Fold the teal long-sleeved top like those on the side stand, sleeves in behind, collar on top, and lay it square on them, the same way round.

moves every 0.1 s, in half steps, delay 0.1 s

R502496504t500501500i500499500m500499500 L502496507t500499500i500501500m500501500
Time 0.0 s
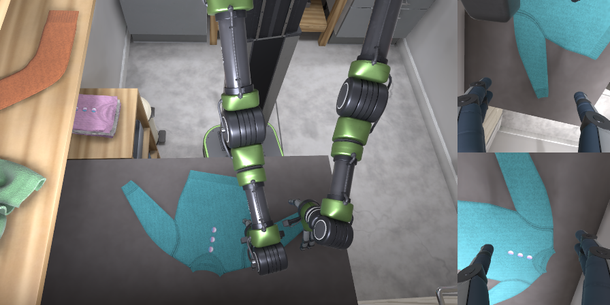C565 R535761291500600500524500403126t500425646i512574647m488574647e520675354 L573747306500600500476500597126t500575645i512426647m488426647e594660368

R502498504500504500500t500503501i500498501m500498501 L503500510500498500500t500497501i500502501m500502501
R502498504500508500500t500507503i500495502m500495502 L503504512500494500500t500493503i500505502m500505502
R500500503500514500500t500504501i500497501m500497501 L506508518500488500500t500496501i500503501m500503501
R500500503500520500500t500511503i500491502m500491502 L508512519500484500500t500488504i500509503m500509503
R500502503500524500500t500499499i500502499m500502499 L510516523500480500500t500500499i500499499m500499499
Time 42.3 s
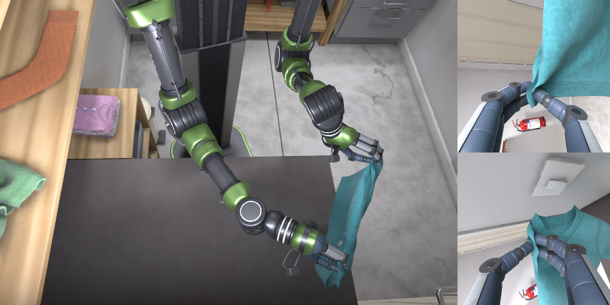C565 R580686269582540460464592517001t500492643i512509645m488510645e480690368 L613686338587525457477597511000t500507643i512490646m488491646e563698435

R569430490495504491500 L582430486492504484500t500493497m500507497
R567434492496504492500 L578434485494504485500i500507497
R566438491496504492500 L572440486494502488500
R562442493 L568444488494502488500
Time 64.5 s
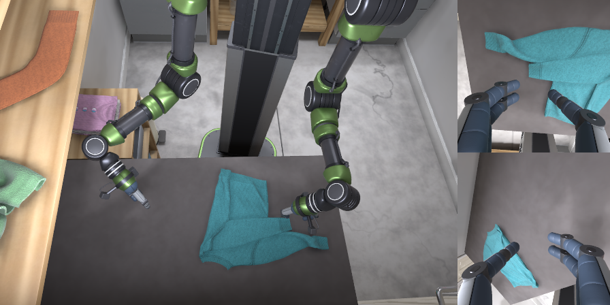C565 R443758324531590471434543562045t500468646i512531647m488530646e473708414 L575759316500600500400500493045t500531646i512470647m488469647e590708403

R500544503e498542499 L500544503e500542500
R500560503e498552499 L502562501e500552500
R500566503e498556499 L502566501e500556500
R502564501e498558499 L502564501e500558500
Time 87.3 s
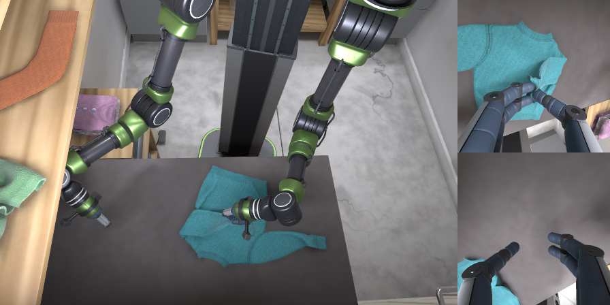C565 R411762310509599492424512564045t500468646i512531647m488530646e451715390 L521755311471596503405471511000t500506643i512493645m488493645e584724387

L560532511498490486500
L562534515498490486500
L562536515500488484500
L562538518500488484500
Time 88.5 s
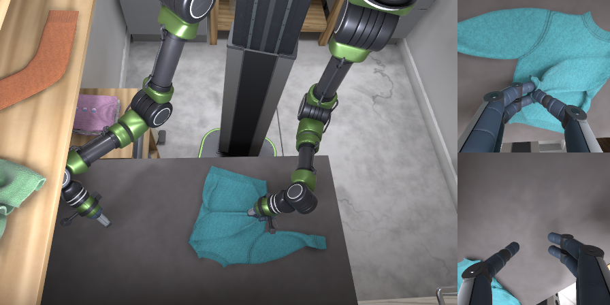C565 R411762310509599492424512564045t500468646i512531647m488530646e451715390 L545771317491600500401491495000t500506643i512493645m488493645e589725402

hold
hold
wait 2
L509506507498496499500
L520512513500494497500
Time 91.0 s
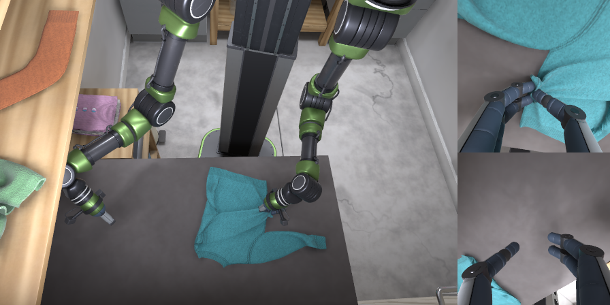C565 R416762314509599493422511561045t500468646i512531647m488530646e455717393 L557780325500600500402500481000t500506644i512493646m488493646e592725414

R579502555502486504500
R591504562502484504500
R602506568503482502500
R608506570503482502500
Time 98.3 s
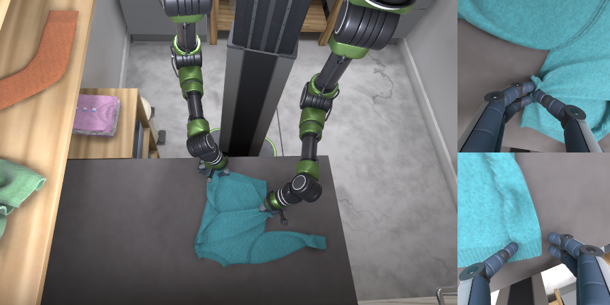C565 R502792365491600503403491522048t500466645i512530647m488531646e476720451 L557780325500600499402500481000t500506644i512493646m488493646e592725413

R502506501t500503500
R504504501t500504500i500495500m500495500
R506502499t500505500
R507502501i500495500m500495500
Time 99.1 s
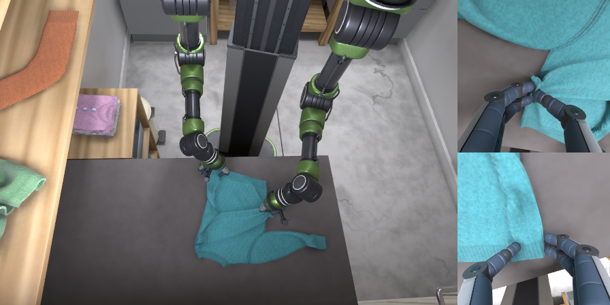C565 R503793364501600500403502523035t500472645i512524647m488522646e478720453 L557780325500600499402500481000t500506644i512493646m488493646e592725413

Rt500504500
Rt500504500
R502502501t500504500
Rt500503499i500497499m500497499
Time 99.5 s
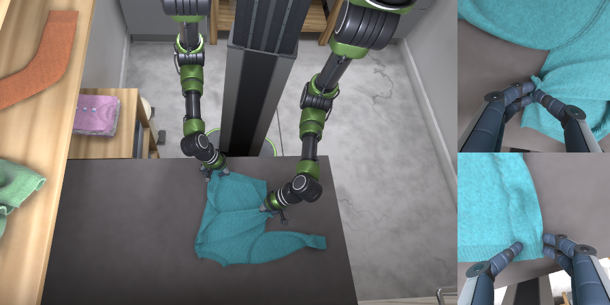C565 R504793364502600500403502523029t500475645i512522647m488521646e478720453 L557780325500600499402500481000t500506644i512493646m488493646e592725413

Rt500507498i500494498m500494498
Rt500510497i500491498m500491498
Ri500493498
Rt500507498i500494499m500494499
Rt500502500i500498500m500498500
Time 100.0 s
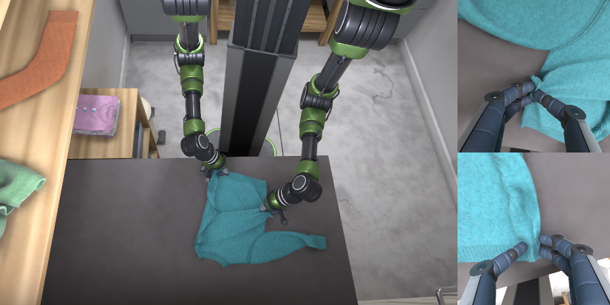C565 R504793364502600500403502523014t500483643i512515645m488514645e478720453 L557780325500600500402500481000t500506644i512493646m488493646e592725413

R502498501502500504500t500500501m500500501
R504498501503500510500t500498502i500501501
R506496499505500519500t500497502i500501501m500501501
R507496498506500528500i500501501
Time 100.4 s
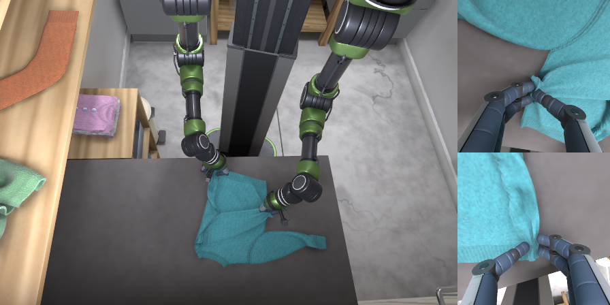C565 R504793364500600500403500523011t500485643i512513645m488512645e477720452 L557780325500600499402500481000t500506644i512493646m488493646e592725413

R508496499507500533500i500501501m500501501
R510496497507500536500i500503501m500503501
R510496497509500537500t500497502i500504501m500505501
R510496497509500537500t500496502
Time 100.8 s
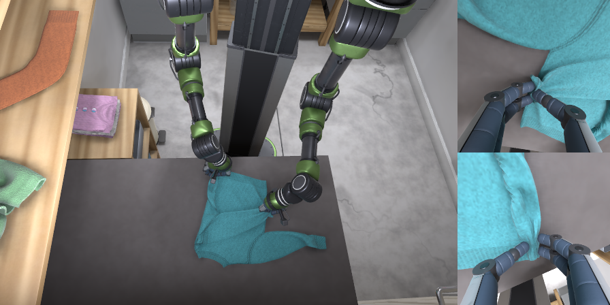C565 R505792364484599504404483522013t500484644i512514646m488514646e473721448 L557780325500600499402500481000t500506644i512493646m488493646e592725413

R507496498506500528500
R504498501504500518500t500495502
Rt500495502
Rt500494502
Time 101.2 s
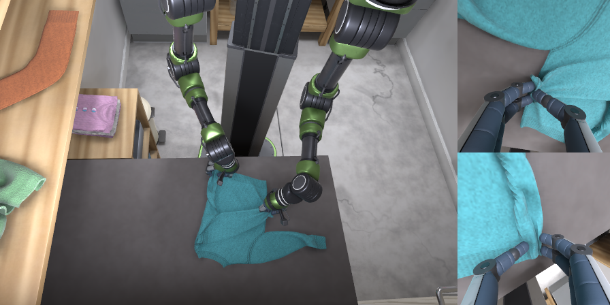C565 R506792364468594507408467521017t500484645i512518647m488518647e472723442 L557780325500600500402500481000t500506644i512493646m488493646e592725413

Rt500494502
Rt500494502
Rt500491502i500502500m500502500
R498498503497500490500t500490502i500503500m500503500
R492494504496500479500i500502500m500502500
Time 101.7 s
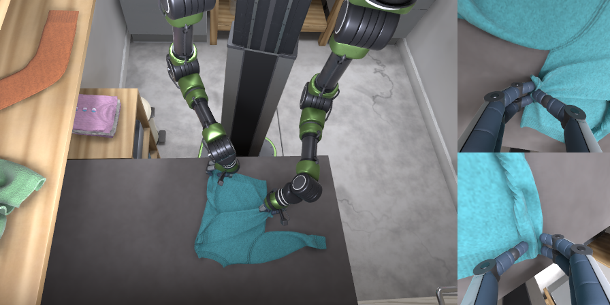C565 R505791364466594508409465521018t500483645i512518647m488518647e472723441 L557780325500600499402500481000t500506644i512493646m488493646e592725413

R488490509493500467500t500488501i500503500m500503500
R485488516491500460500t500490501
R484492518491500457500
R483498515488500457500t500502500
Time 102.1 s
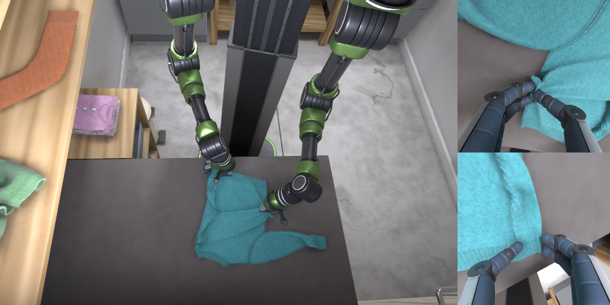C565 R504790365480598505405479522032t500472646i512521647m488521647e473722447 L557780325500600500402500481000t500506644i512493646m488493646e592725413

R487508507490500467500t500506499
R492514504
R497520500t500504499
R500520500
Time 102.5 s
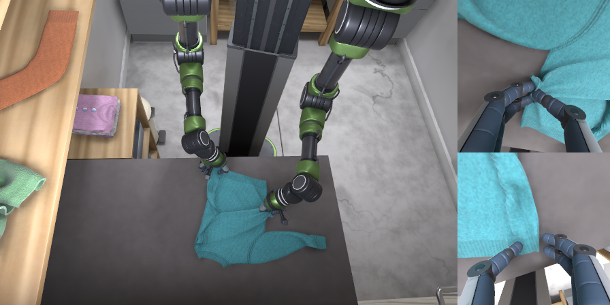C565 R502791366499600501403499522030t500475646i512522647m488522647e478719454 L557780325500600499402500481000t500506644i512493646m488493646e592725413

R500516500
Rt500501500
hold
hold
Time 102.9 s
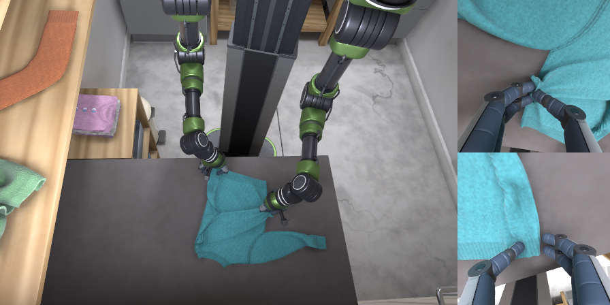C565 R503793366500600500402500522028t500477645i512522647m488522647e478719454 L557780325500600499402500481000t500506644i512493646m488493646e592725413

hold
Ri500499500m500499500
Rt500503499i500497499m500497499
Rt500507498i500494498m500494498
Rt500510497i500492498m500491498
Rt500497501i500501501m500501501
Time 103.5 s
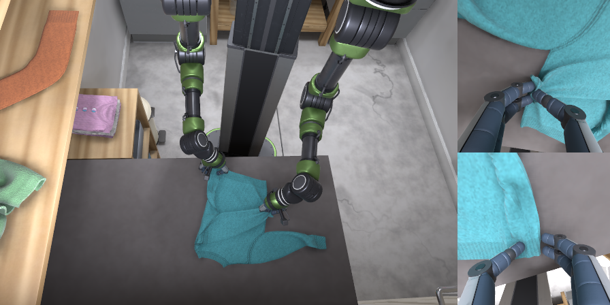C565 R503793366501600500402501522022t500479644i512518646m488518646e478720454 L557780325500600499402500481000t500506644i512493646m488493646e592725413

Rt500499501i500500501m500500501
Rt500502500i500498500m500498500
Rt500504500i500496499
Rt500506499i500495499m500495499
Rt500507498i500495498m500495498
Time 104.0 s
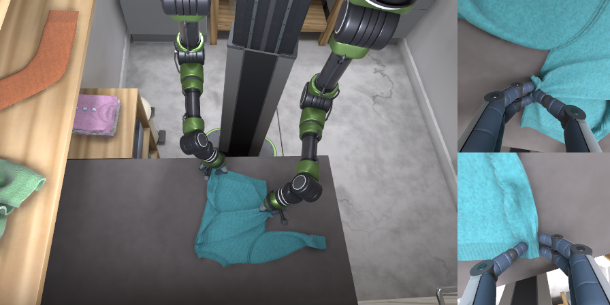C565 R503793366500600500402501522016t500482643i512515646m488515646e478720454 L557780325500600499402500481000t500506644i512493646m488493646e592725413

R498504503t500507498i500495498m500495498
Rt500506499i500496499m500496499
hold
Ri500498500m500497500
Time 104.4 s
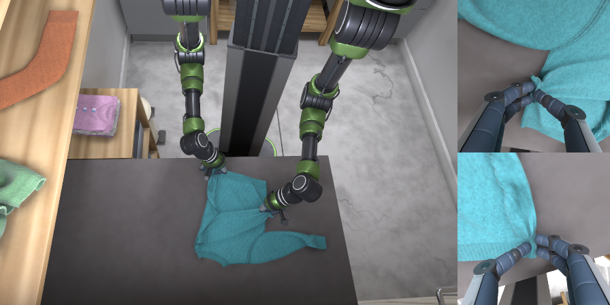C565 R503793366500600500402500522005t500488642i512510644m488510644e478720454 L557780325500600500402500481000t500506644i512493646m488493646e592725413

Rt500503500i500497500
Rm500497500
R499500502t500504499
Ri500497499m500497499
R499500502t500504499
Rt500504499i500496499m500497499
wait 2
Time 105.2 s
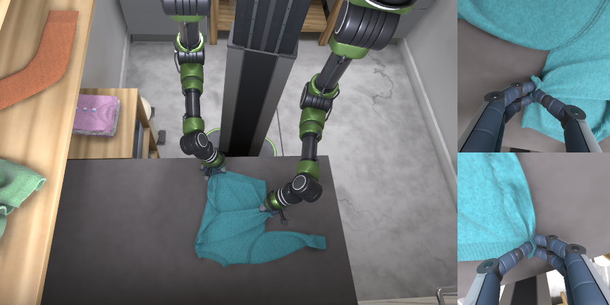C565 R502793366500600500403500522000t500490643i512507645m488507644e478720454 L557780325500600499402500481000t500506644i512493646m488493646e592725413

Rt500505498m500497499
R500500503
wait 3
R500494500
R500488500
R503480500501500506500
R507476501503500512500i500496499m500496499
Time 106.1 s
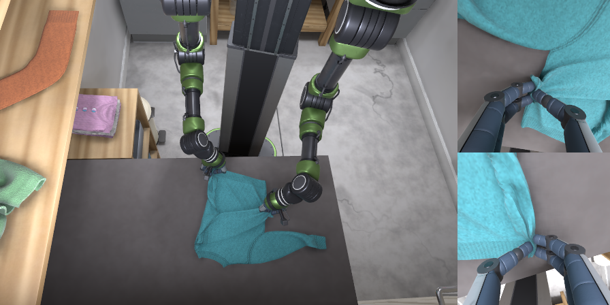C565 R502792366500600500403500522000t500491643i512507645m488507644e478720454 L557780325500600500402500481000t500506644i512493646m488493646e592725413

R517472498505500522500
R522472495506500528500
R521478496505500522500
hold
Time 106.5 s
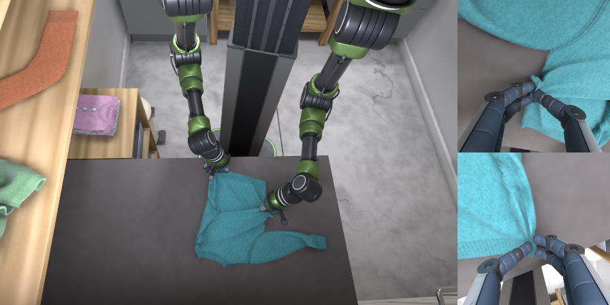C565 R504788366489599503403488522000t500491643i512507645m488507645e474720452 L557780325500600499402500481000t500506644i512493646m488493646e592725413

hold
R502498501
hold
hold
R504500501501500506500 L502500501500500503500
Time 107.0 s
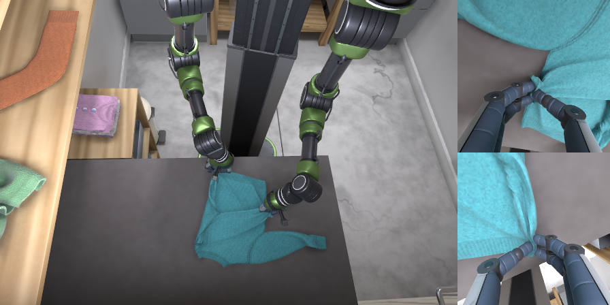C565 R505787365485599504404484522000t500491643i512507645m488507645e473721450 L557780325500600500402500481000t500506644i512493646m488493646e592725413

R508500499501500511500
R515498497504500518500 L502500501499500507500
R520498498506500525500 L499498502498500509500
R524500496506500531500 L499498502499500512500
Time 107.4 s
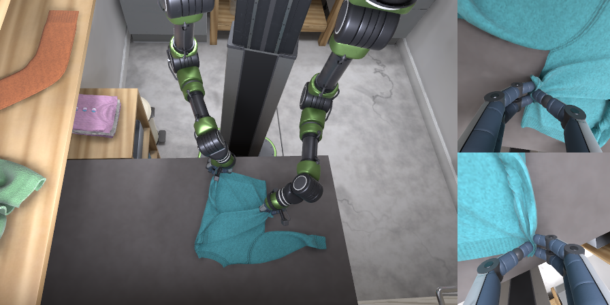C565 R506787365480598505405480522000t500491643i512507645m488507645e472721448 L557780325498600500402498481000t500506644i512493646m488493646e592725413

R525502494508500535500 L500498503497500513500
R527504495508500535500 L500500503496500515500
R527506495509500537500 L500500503496500515500
R525510497509500537500 L500500503496500515500
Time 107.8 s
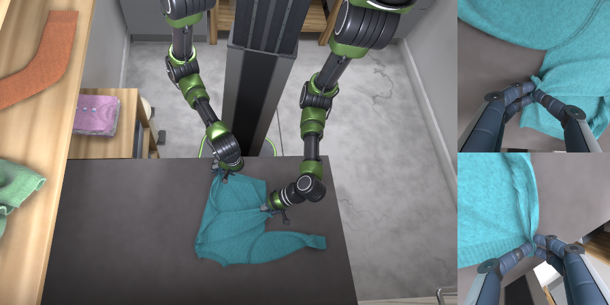C565 R509788364464593508409463521000t500491643i512507645m488507645e471723438 L557780325492600498402491481000t500506644i512493646m488493646e591725415

R524512496507500536500 L500500503498500516500
R521512496507500533500 L500500503498500516500
R517512498508500532500 L500500503498500516500i500507497
R514510498506500528500t500505499 L500498503496500515500
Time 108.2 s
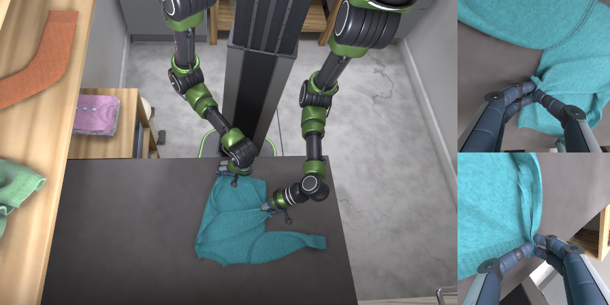C565 R513789364446584512419445519000t500491642i512507645m488507645e476725428 L557780325483599497403483481000t500506644i512493646m488493646e591725416

R508508499505500522500 L500498503496500512500
R506506499i500495498
Rt500505498m500495498 L500500503499500504500
R502500501500500503500i500494498
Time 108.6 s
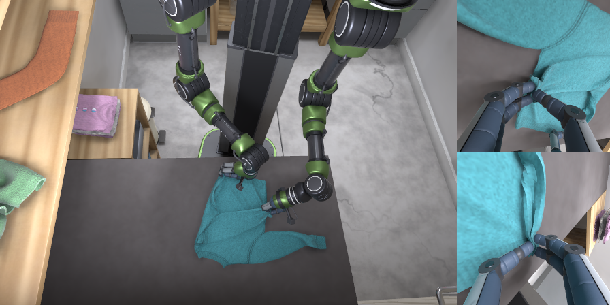C565 R514791363435575515427434516000t500492643i512508645m488507645e481725422 L557780325476597495405476481000t500506644i512493646m488493646e590724417

hold
hold
Rt500505498
hold
L499498502
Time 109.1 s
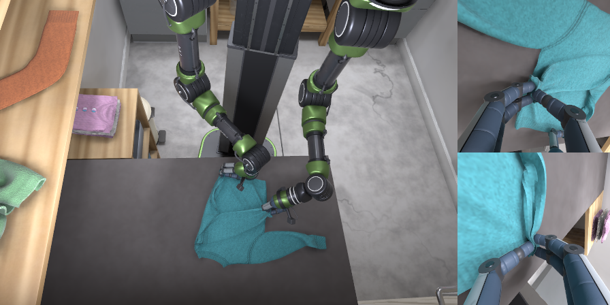C565 R514791363435574515427433516000t500492643i512508646m488507645e481725422 L557781325476597495405475481000t500506644i512493646m488493646e590724417

R498498503t500504499i500495498m500496499
R495496503t500501500i500499499m500499500
R492494504t500494502i500506501m500506501
R495494503t500492502i500508501m500508501
R499494502t500490502i500510501m500510501
R508494499t500494501i500506500m500506501
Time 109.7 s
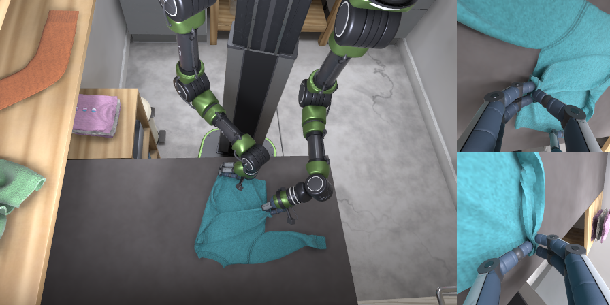C565 R514790363435574515427433516007t500488644i512511646m488511646e480725422 L556780325476597495405475481000t500506644i512493646m488493646e590724417

R517494498498500499500i500503500
R524494496498500496500
R524492496497500488500
R522488497495500478500
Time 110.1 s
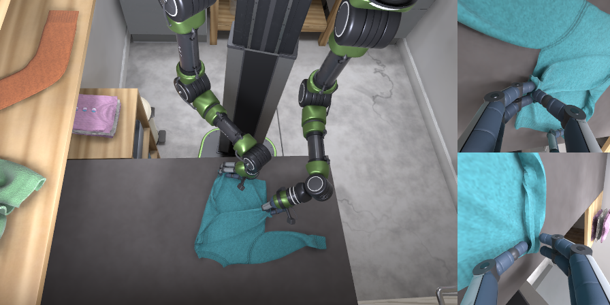C565 R516789363436575515427434517018t500482645i512517646m488517647e481725421 L556780325476597495405475481000t500506644i512493646m488493646e590724417

R514480496493500467500
R502472494489500459500
R489464489489500453500
R473460486488502450500
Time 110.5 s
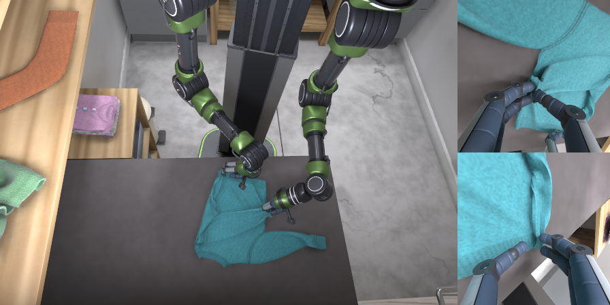C565 R519787362447584512418446518018t500482645i512517646m488517647e478725425 L556780325476597495405475481000t500506644i512493646m488493646e590724417

R469464488489502459500
R476476491
R487488497496500486500
hold
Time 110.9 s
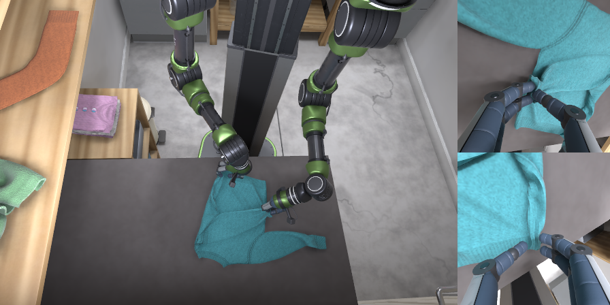C565 R515782360468594508408467522018t500482645i512517646m488517647e474724434 L556780325476597495405475481000t500506644i512493646m488493646e590724417

hold
hold
hold
R492500497499500494500i500501500m500501500
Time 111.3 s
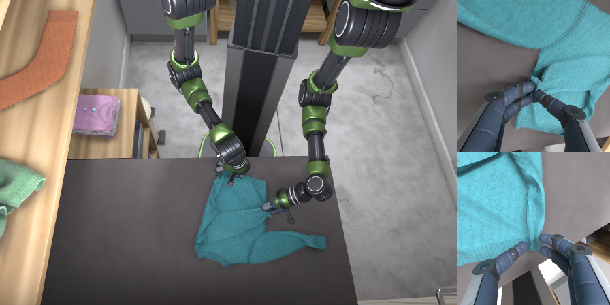C565 R515782359470595507407470522018t500482645i512517646m488517647e473724435 L556780325476597495405475481000t500506644i512493646m488493646e590724417

R482500491497500488500t500498500i500502500m500502500
R470500484494500475500
R462500477492500468500t500497500i500503500m500503500
R457502477491500463500
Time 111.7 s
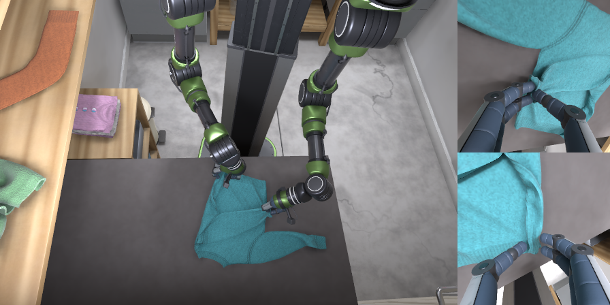C565 R512782358478597506405477522021t500480646i512519647m488518647e474724437 L556780325476597495405475481000t500506644i512493646m488493646e590724417

R459504475490500461500t500497500i500503500m500503500
R463506479490500461500
R468512482488500463500
R474522485490500464500
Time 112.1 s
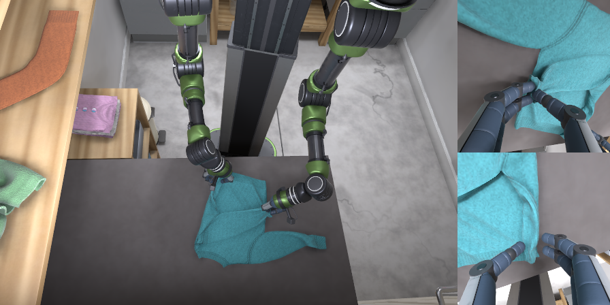C565 R506783354499600501403498522027t500477646i512521647m488521647e477723442 L556780325476597495405475481000t500506644i512493646m488493646e590724417

R480532487490500467500
R486538492491502473500
R491538495493502479500
R494528498496502486500
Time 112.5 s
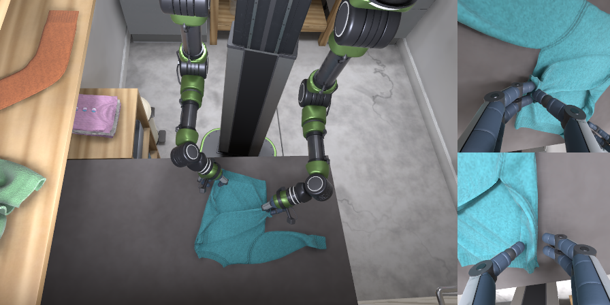C565 R504787351516599496404516522028t500477646i512522647m488522647e482723443 L556780325476597495405475481000t500506644i512493646m488493646e590724417

R497514500498500493500
hold
hold
hold
Rt500503500i500497500m500497500
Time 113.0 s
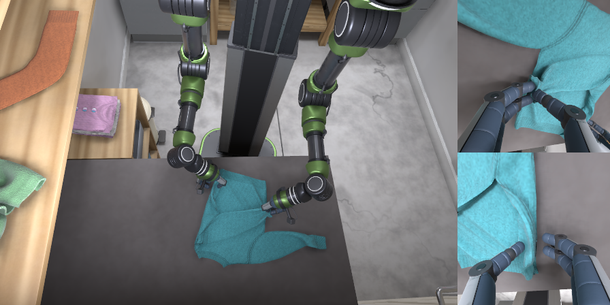C565 R503790351520598495405521522028t500477646i512522647m488522647e483723442 L556780325476597495405475481000t500506644i512493646m488493646e590724417

Rt500504499m500497499
Rt500503500m500497500
Rt500503499i500498499m500497499
Rt500502500i500497500m500497500
Ri500498500m500499500
R500500500t500504499i500496499m500497499
Rt500500501i500500501m500499500
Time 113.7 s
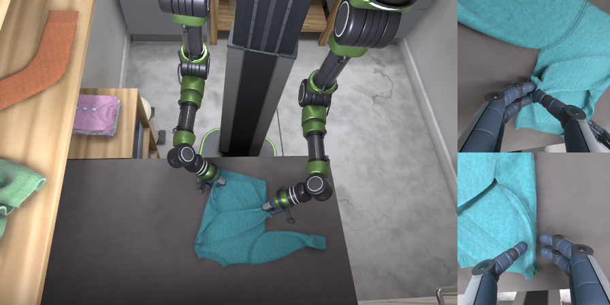C565 R503790351520598495405521522016t500483645i512516646m488517646e483723442 L556780325476597495405475481000t500506644i512493646m488493646e590724417

Rt500503499i500498499m500497499
Rt500501501i500499501m500499501
Rt500502499i500498499m500499500
Rt500500501i500499501m500500501
Rt500502499i500498499m500498499
Rt500502500i500498500m500497500
Rm500498500
Rt500504499i500497499m500497499
Rt500499500i500500501m500500501
Rt500502499i500498499m500497499
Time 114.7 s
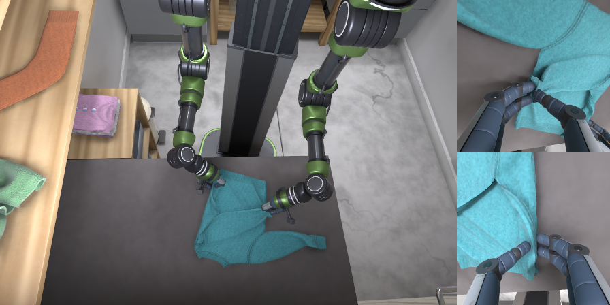C565 R503790351520598495405521522008t500487644i512513646m488513646e483723442 L556780325476597495405475481000t500506644i512493646m488493646e590724417

Rt500505499i500496499m500496499
Rt500507498i500495498m500494498
hold
Rt500504499i500496499m500496499
hold
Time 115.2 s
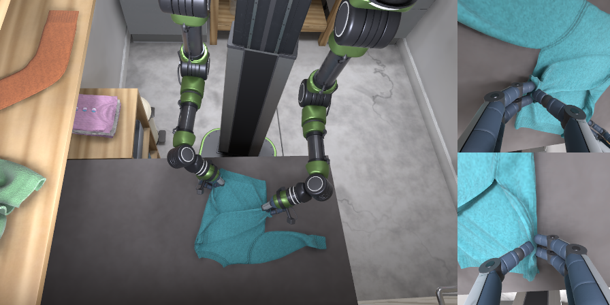C565 R503790351520598495405521522000t500492643i512509645m488508645e483723442 L556780325476597495405475481000t500506644i512493646m488493646e590724417

hold
Rt500503499i500497499m500497499
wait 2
R503496502501500506500
R506492502503500512500
R509488502505500522500
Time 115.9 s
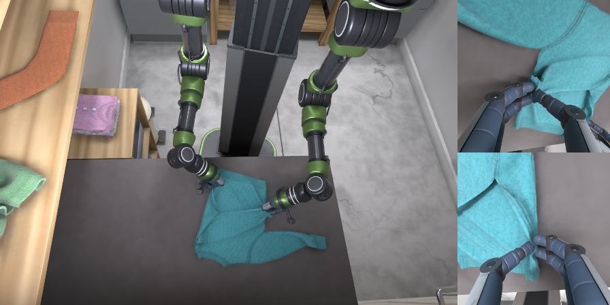C565 R503790351520598495405520522000t500493643i512508645m488507645e483723442 L556780325476597495405475481000t500506644i512493646m488493646e590724417

R513484500508500532500
R517484498509500537500
R520486498511500541500
R522490497509500543500
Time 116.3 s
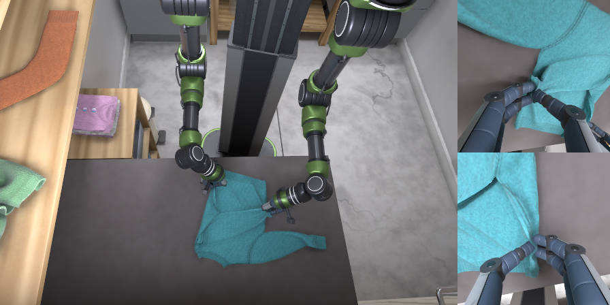C565 R505788351503600500403503523000t500493643i512508645m488507645e479724440 L556780325476597495405475481000t500506644i512493646m488493646e590724417

R524494496510500546500
R527496495510500546500
R529498495510500546500
R529502495510500546500
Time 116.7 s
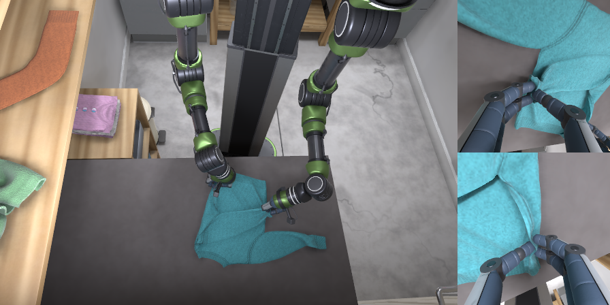C565 R507787350481598505404481522000t500493643i512508645m488507645e477724435 L556780325476597495405475481000t500506644i512493646m488493646e590724417

R529504495510500546500
R529510495509500543500
R527512495509500540500
R522514497508500535500
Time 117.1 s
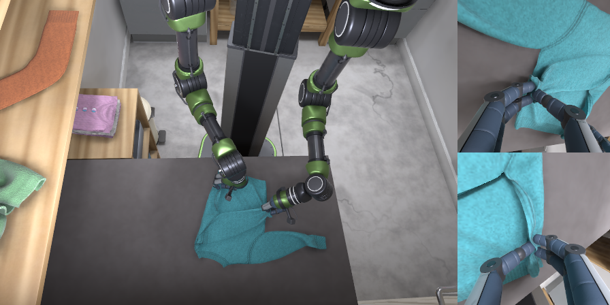C565 R512788349455589510413454520000t500493643i512508645m488507645e481725422 L556780325476597495405475481000t500506644i512493646m488493646e590724417

R517512498506500528500
R510508500
hold
R502502501
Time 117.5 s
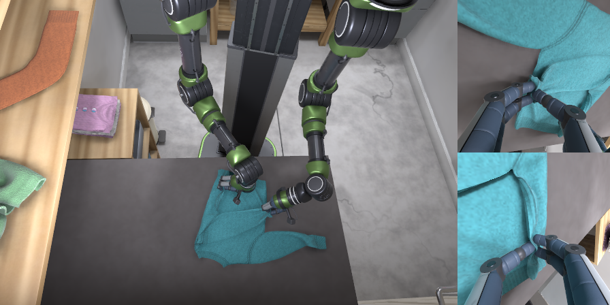C565 R514790349444581513421442518000t500493643i512508645m488507645e484725417 L556780325476597495405475481000t500506644i512493646m488493646e590724417

hold
hold
hold
R504500501500500497500
R507500501498500493500
